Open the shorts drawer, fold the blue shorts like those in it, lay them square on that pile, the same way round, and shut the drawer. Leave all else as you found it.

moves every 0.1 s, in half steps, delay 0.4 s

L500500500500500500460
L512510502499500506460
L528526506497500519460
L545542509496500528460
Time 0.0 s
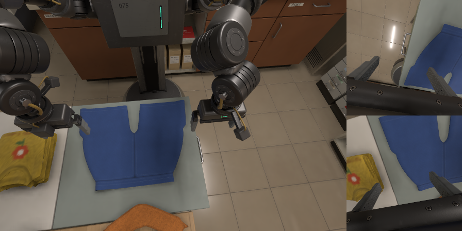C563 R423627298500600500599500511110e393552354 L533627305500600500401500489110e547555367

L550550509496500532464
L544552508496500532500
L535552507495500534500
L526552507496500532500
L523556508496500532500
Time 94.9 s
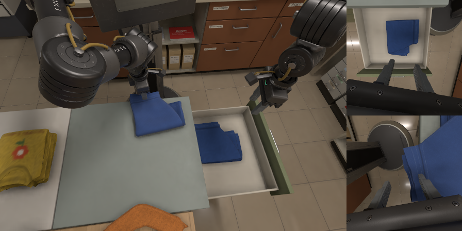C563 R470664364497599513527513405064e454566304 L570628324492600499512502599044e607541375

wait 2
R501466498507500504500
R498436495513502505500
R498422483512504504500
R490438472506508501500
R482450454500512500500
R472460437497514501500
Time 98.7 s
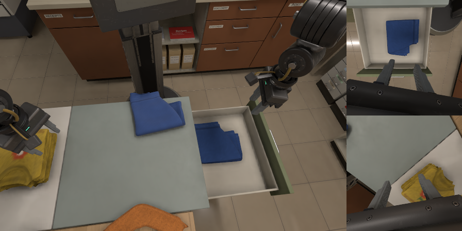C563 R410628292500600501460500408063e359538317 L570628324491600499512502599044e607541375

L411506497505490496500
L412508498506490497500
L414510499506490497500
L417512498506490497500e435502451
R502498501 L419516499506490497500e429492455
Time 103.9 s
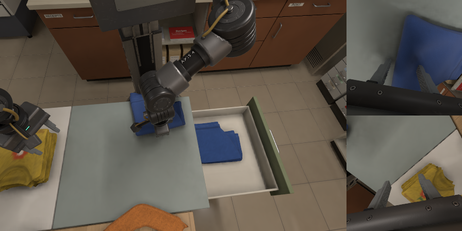C563 R410628292500600500460500408063e360537317 L490666322495598518476482595059e536568342

hold
L501506503502500501485
L500504504
L498504508504500500500
L498502508504500500500
L497504510
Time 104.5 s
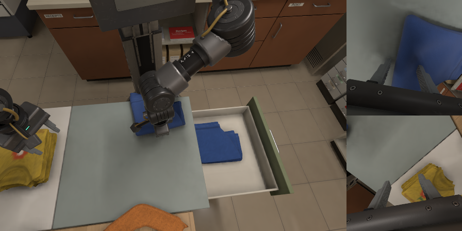C563 R410628292500600500460500408063e360537317 L490666322496598518476481595059e536568342

L499504511504500502500
L498504512
hold
hold
hold
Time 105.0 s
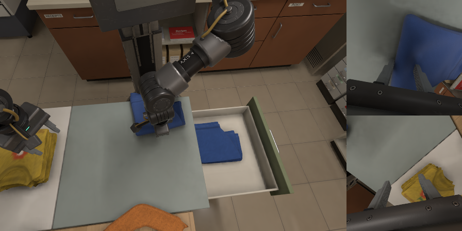C563 R410628292500600501460500408063e360537317 L489666322496598519476480595045e536569342

L499504506
hold
L499504506504502500490
L498504508506502501490
L497504510508500502490
L497504510508500502494
L497504510508500502500
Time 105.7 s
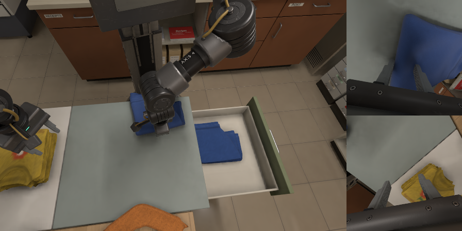C563 R410628292500600501460500408063e360537317 L489666323495598520476480595044e536569342

L499504511508500502500
L498504508508500502500
L498504508
hold
hold
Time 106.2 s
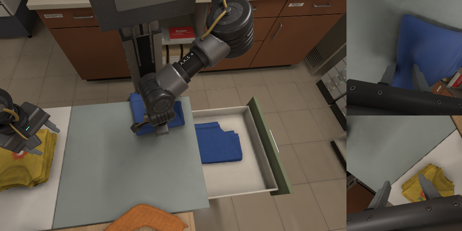C563 R410628292500600501460500408063e360537317 L489666324494597524476475594031e535569342

hold
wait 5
L498506508506500501490
L498504508508500502490
L499504511508500502490
L498502508508500502490
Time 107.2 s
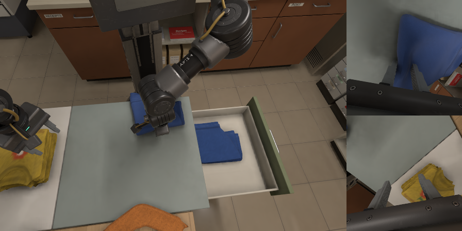C563 R410628292500600501460500408063e360537317 L489666324494596526476473593031e535570342

L500504509508500502490
L498504508508502502490
L499502506506500501493
R500500500 L499504506506500501494
L499506506506500501495
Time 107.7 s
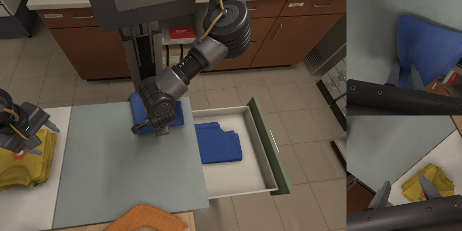C563 R410628292500600501460500408063e360537317 L489666326492595531477468592014e533571342

L498506504504500502495
hold
hold
hold
hold
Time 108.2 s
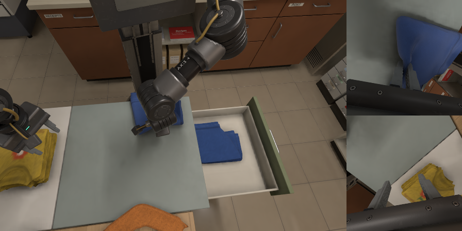C563 R410628292500600500460500408063e360537317 L489666326491593536477463590008e532571342

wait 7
L499490502498502499500
L498478504496502500500
L498468504
L500464504496500500500
L500460504494500499500
L499460506492500498500
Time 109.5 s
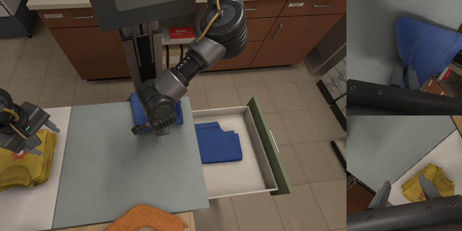C563 R410628292500600501460500408063e359537317 L489664327492593535477464590007e532571342

L500460504492500498500
L502460505492500498500
L502460505492500498500
L502460505492500498500
L502460505492500498500
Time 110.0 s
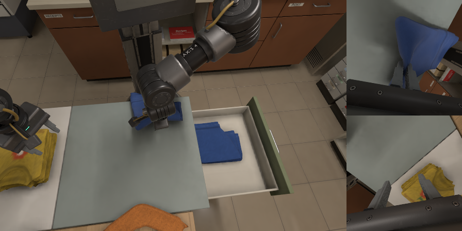C563 R410628292500600501460500408063e359537317 L488656328492595530477469592007e537565342

L500460504492500498500e511456501
L502462505492500498500e510446503
L502460505492500498500e504448505
L502460508492500498500
L501462507492500498500
